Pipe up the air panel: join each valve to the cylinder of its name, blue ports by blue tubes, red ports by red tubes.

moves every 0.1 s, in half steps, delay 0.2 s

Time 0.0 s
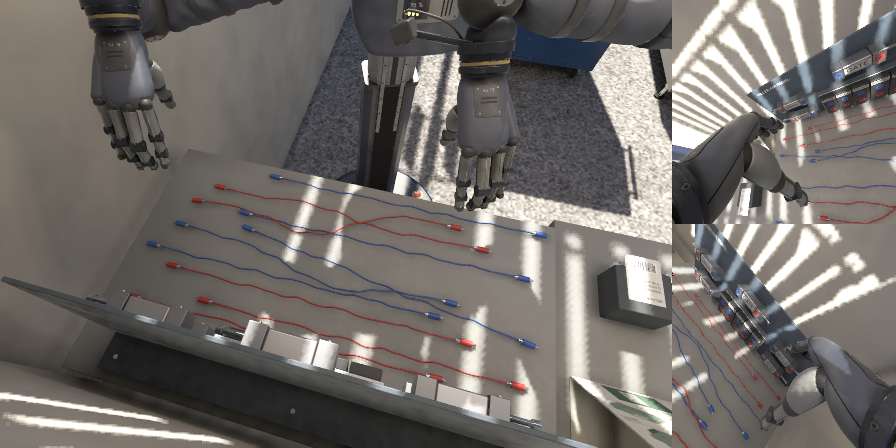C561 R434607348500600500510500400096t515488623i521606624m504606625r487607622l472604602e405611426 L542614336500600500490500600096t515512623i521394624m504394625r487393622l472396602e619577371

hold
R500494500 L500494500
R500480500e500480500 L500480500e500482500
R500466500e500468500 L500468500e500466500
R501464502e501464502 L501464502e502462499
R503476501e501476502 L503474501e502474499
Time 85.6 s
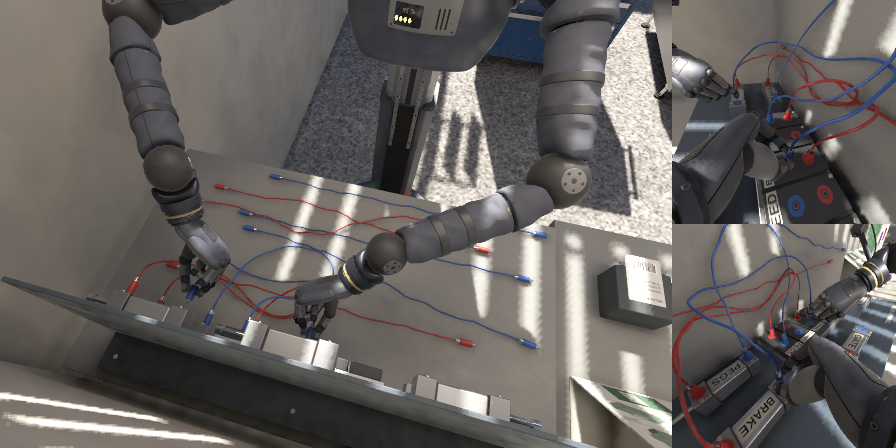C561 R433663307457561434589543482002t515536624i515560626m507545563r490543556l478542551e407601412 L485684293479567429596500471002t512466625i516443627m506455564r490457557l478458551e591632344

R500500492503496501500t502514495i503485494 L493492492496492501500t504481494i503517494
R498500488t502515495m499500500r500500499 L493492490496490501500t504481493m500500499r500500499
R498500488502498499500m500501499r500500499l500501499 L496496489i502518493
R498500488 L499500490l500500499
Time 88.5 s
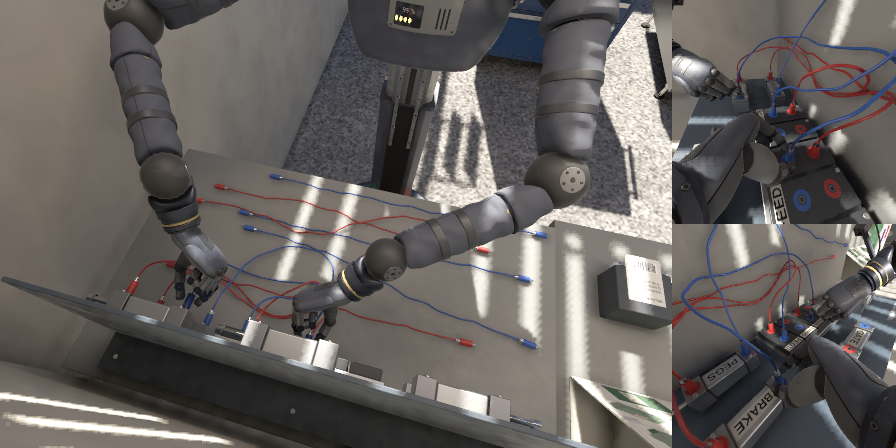C561 R432664303456560433588543481009t517531625i516565626m507545564r490542557l478541551e408602409 L484683289479565428596501472010t513471625i516436626m506456564r490458557l478459551e589630343

R508506520494504502500m500499504l501499504 L505506523497496499500i499501500m500500503l500501504
R506504513m499500502r500500502l501499504 L505504515m500500502r500500502l500501504
Rm499500502r500500502l501499503 Lm500500502r500500502
Rm500501502r500500502 Lm500500502r500500502
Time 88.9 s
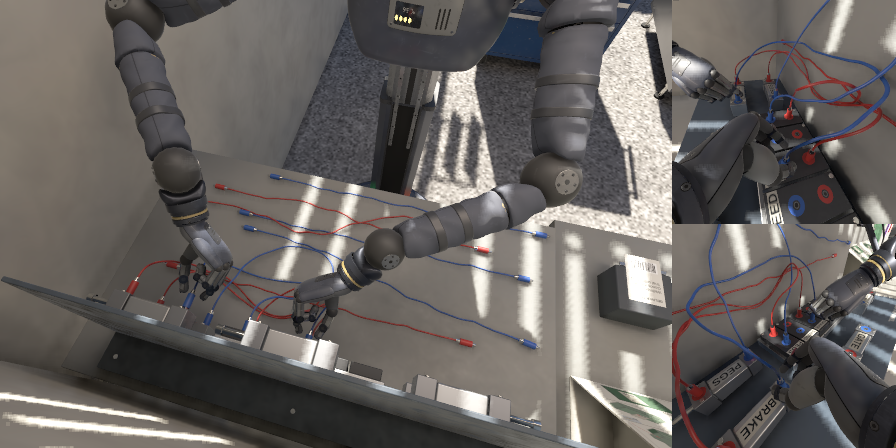C561 R434665307454558433587544478010t515529625i515566626m507543572r490540562l479539557e407603413 L485684294481564426597500475011t514472625i515434626m506457570r490460562l478461558e591637348

Rr500500502l500500501 Lm500500502r500500502
Rm500501502r500500502 Lm500500502r500500502
Lm500500502r500500502
Rr500500501 Lm500499502
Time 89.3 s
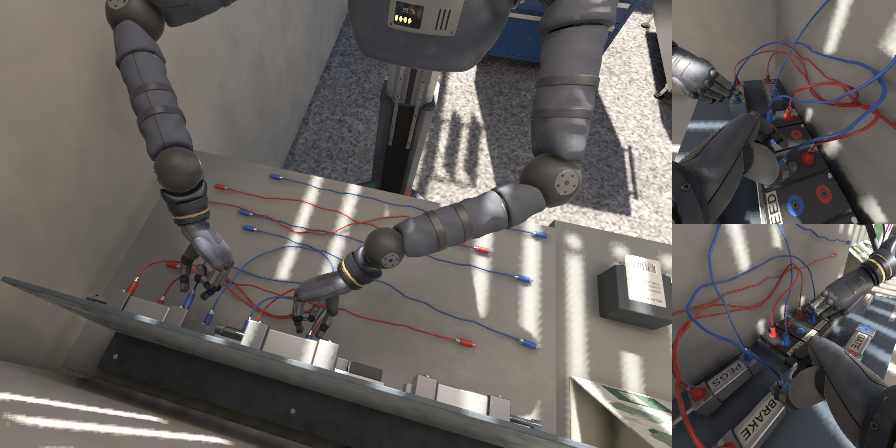C561 R434665307454558433587544478011t515529625i515565626m507543574r490540565l478539559e407603413 L485684294481565426597500475011t514472625i515434626m506457572r490460565l478461559e591637348

L500500500
Rt500505500i500494500 Lt501495500i501506500
R498498501i500493500 L504496499t501494500i501507500
Rt500505500i500493500 L506494498t501494500i501507500
Rt500505500i501493500 L506494498t500495500i500507500
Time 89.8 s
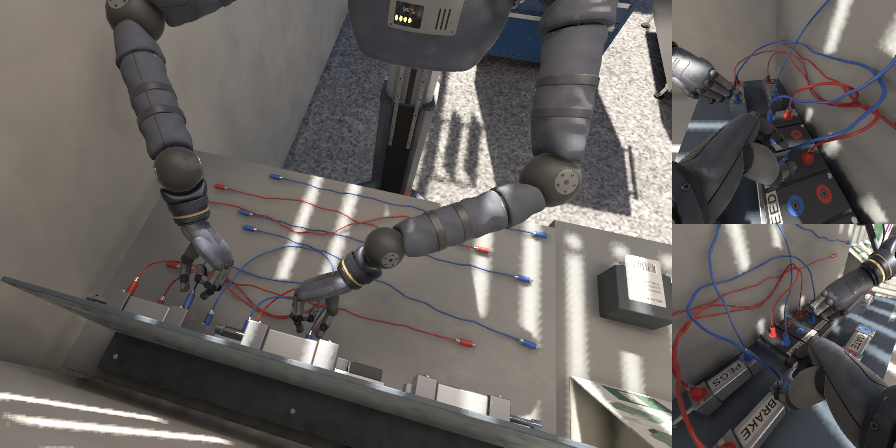C561 R434665307454558433587544478007t515531625i515563626m506544574r490540566l478539559e407603413 L485684294481565426597500475008t515469625i516437626m506457574r490460566l478461559e591636348

Rt500505500i501493500 L502498499499500503500t500495500i500507500
Rt500505500i501493499 Lt500495500i501507499
Rt500503499 Lt500497499
Rt501508497i502491497m500500497r500500498l501500498 Lt500493497i501508497m500500498r500500498l501499499
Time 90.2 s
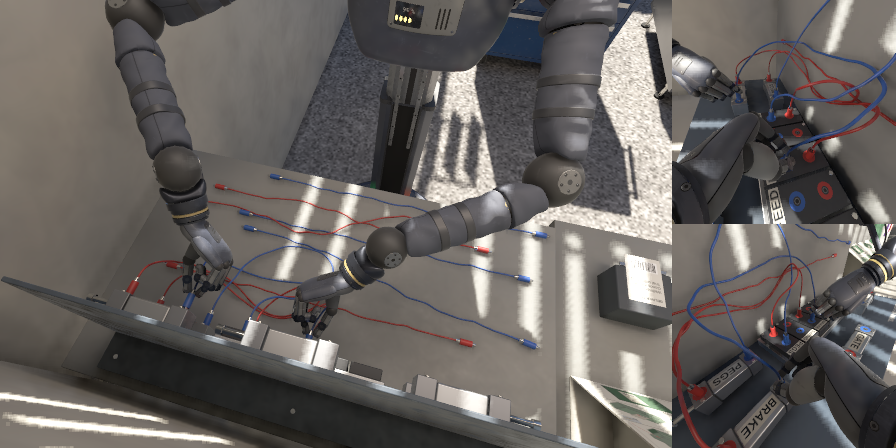C561 R434665307454558433587544478000t515536625i516556627m506544574r490540566l478539559e407603413 L486684294480564426597501475000t515464625i516444627m506456574r490460566l478461559e592637348

Rt501510496i502490496r500500497 Lt500491496i501510496m500500497r500500497l501499497
R498500492502498499500t501511497i502488496m500500497r500500497l501500497 L500500494500504500500t501490497i502511496m500500497
R496498489502494499500m500500497r500500497 L500500487500506500500m500500497r500500497l501500498
R498496486502494499500m500500497r500500497l501500498 L499500484500506500500t501489497m500500497r500500497l500500498
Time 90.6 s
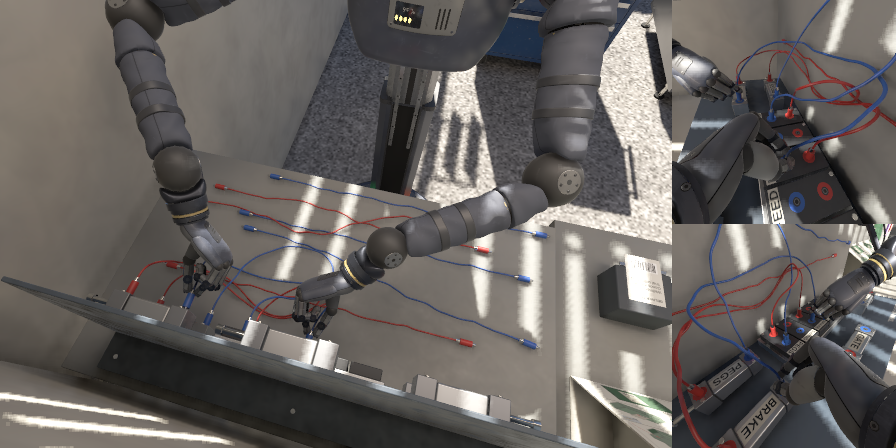C561 R433665307454558433587544478000t515536624i517554626m506544572r490540564l479539558e407603413 L486684294480564426597501475000t515464624i516446626m506456572r490460564l479460557e592636347

R498496482502494499500m500500497r500500497l500500498 L497502482500506500500i501511496m500500497l500500498
R498496480502494499500 L496504480500504500500m500500497r500500497l500500498
R498496480m500500497r500501497l500500498 L496504480m500500497l501499498
R498498480 L496502480500502500500
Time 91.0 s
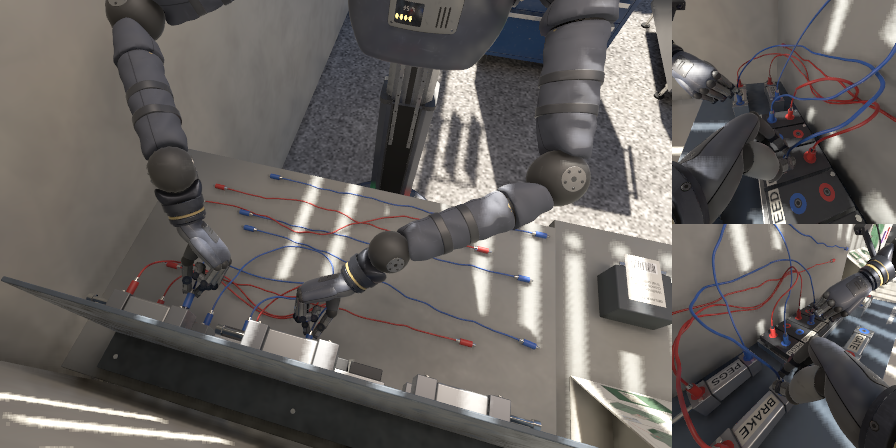C561 R433664306457560432588544483000t517536625i517554626m506544568r490540560l479539555e408602411 L485684293476564427595501470000t517464625i516447626m506456568r490460561l479460555e591632345

Rm500500497r500501498l500501498 Lm500500497r500499498l500499498
hold
Rm500501498r499501499
Rm500501498l500501499 Lm500499498r500499498l500499499
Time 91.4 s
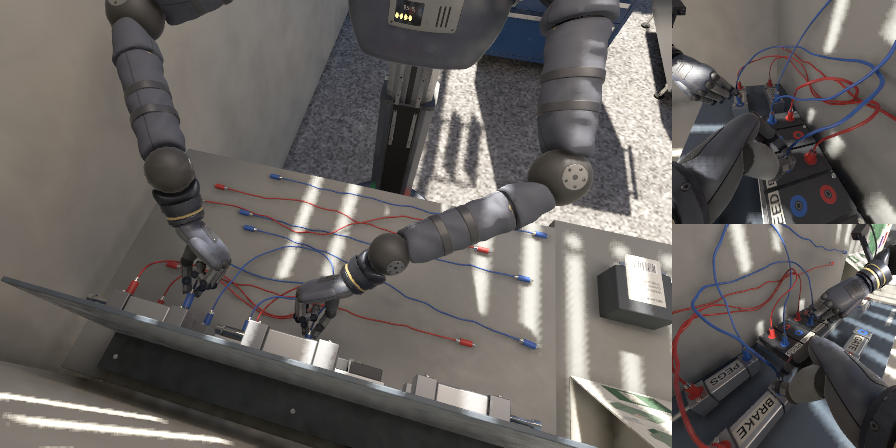C561 R434664306458560432589543484000t517536625i517554626m506544565r490541558l479540553e408602411 L485684293476564428595501469000t517464625i516447626m506456565r490459558l479459552e591631344

hold
Rr500501499l500501499
Lr499498499
hold
R495500478500498500500 L497502478
R494500475500496500500e502492487 L495504477500502500500
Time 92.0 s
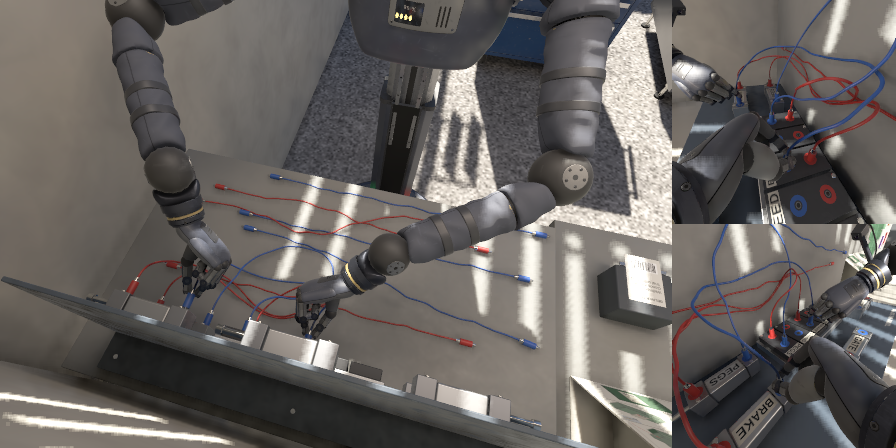C561 R434664306458560432589543484000t518536625i517554626m506545563r490542556l478542551e408602411 L485684293476564428595501469000t517464625i516447626m506455562r490457556l478458551e591631344

R492500469502494499500 L497504470500506500500
R488500462502492499500 L499506458497510499500
R486500456502490499500 L502506453498510501500
R486500454502490499500 L504504446498508501500
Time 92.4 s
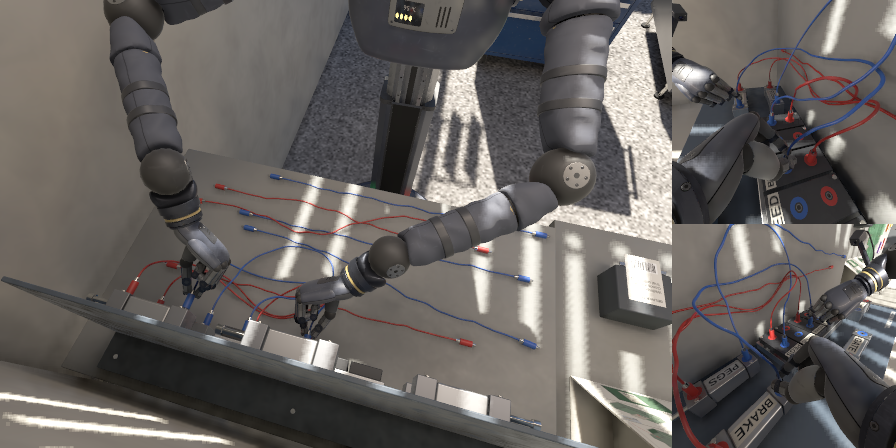C561 R434664305460562433589543487000t519536625i517554626m506545563r490542556l478542551e408601409 L484684293473565429594501465000t519464625i516447626m506455562r490457556l478458551e590629342

R489500457 L506502446
hold
L505506455
hold
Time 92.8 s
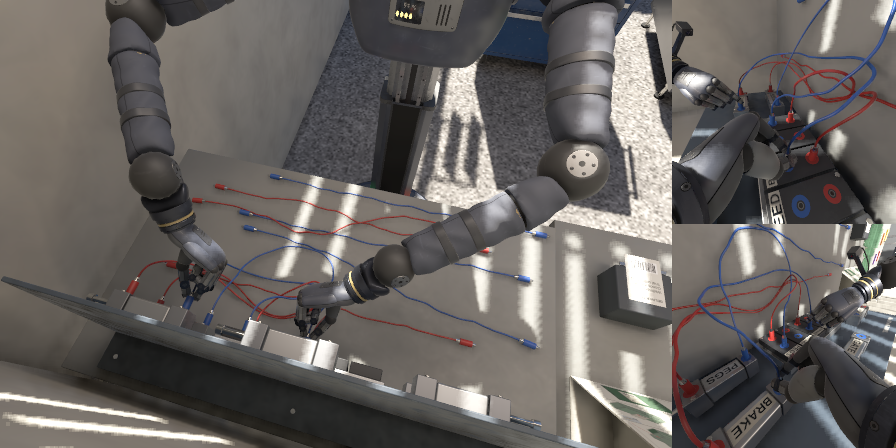C561 R433664304464564432590543493000t520538625i517555627m506545563r490542556l478542551e409601407 L484684291468564430591501459000t520462624i516445626m506455562r490457556l478458551e588620337

L505508455
hold
hold
R496500487498500501500t496508497i501489496m500500501r500501500 L502506487500498500500t496493498i502511497m500500501r500501501
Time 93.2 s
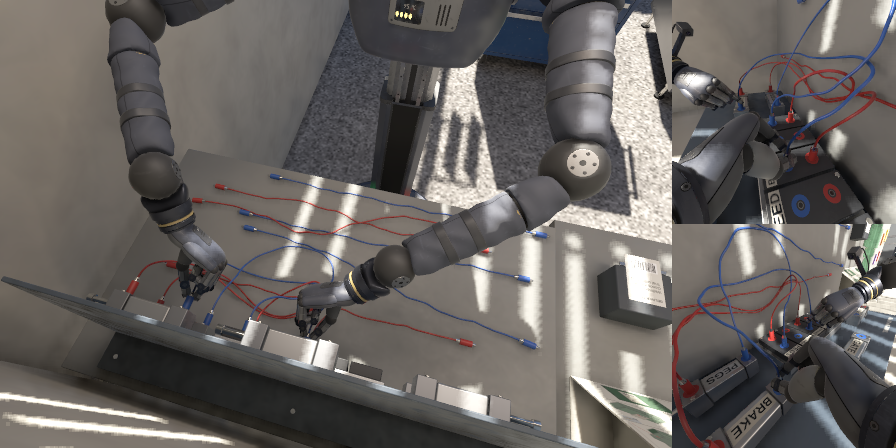C561 R433664304464564432590543493000t520538625i517555627m506545563r490542556l478542551e409601407 L484684291468564430591501459000t520462624i516445626m506455562r490457556l478458551e588619336

R502500512t495501499i500497498m500499505r500499502l501499503 L504502511501500502500t495500499i500503498m500500504r500502503l500501501
R505500515500500500500t496493500i499505499m500499509r500499505l501498507 L502500514t496507500i500494499m500501509r500501505l501501504
R507494517t496492500i498509499m500501507r500498509l500498505 L505494517t497509500i499491499m500501506r500501506l501502505
R509476535500500500500t497492500i498510499m500501504 L506476534t498510500i499490499m500500503l500501504
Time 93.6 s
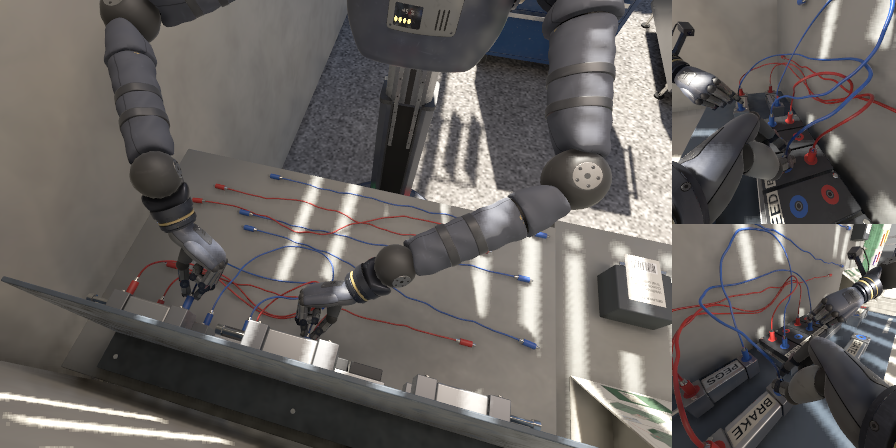C561 R433664305464564432590543493000t518536625i517556626m506544566r490542558l478541553e408600410 L485684292468565431591502459000t517463624i516444626m506455565r490458558l478459552e592623338

R509460554500504500500i498506500m500500502l500500502 L511466547t499505500i499494500m500500502
R503460556497514499500t500499500 L525466547500490500500t500501500i500498500r500500502l500500502
R494470548492524496500i500500501m500500501 L540472540500480500500m500500502r500500502
R485486532490530495500i500499500m500500501l501500501 L548488520500472500500i500501500m500500502r500500502
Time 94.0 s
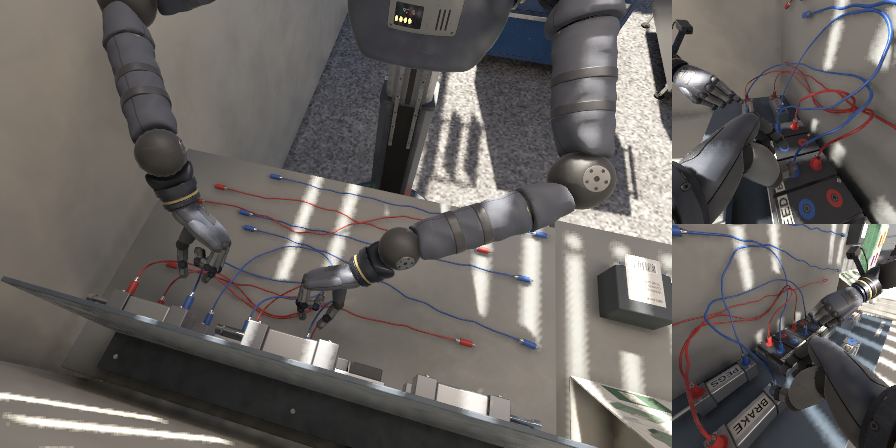C561 R435657315461564433590543489012t515528624i515565626m506544572r490540566l478539558e404597419 L488678301470564430592502462012t515472624i515434625m507456571r490459563l478460557e599631343

R479498519490532495500 L552504500499468498500l501500501
R476504512492534494500m500499501 L553514494499468498500m500500502r500501501
R476504512492536494500m500499501l500500501 L552516492500468500500r500501501l500500501
R477504514491536497500 L550516493500466500500l500501501
